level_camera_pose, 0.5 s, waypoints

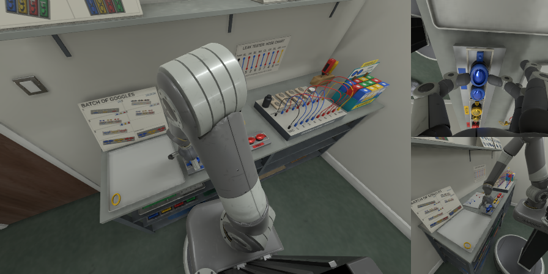R -63 722 411, 15 98 10, -40 -3 92, 33, tips 0 -30 158, 30 95 175, 0 27 160, -30 96 176. Base. Camera 1593, 0 78 62, 100 0 0
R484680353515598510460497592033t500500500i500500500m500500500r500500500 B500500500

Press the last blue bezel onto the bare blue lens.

R484684353515598510460497592019t500511495i500499501m500484493
